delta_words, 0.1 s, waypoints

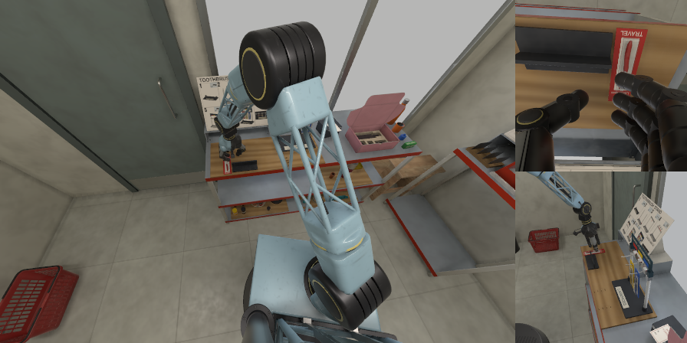R -143 749 648, -5 98 21, -99 -2 -15, 33, tips 0 -29 176, 30 26 178, 0 27 178, -30 27 178. Base. Camera 843, 0 82 57, 100 0 0

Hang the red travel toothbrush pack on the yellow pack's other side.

R left 46 down 30 near 13 tipnear 11 tipright 3 close 1t500500500i500500500m500500500r500499500 B500500500
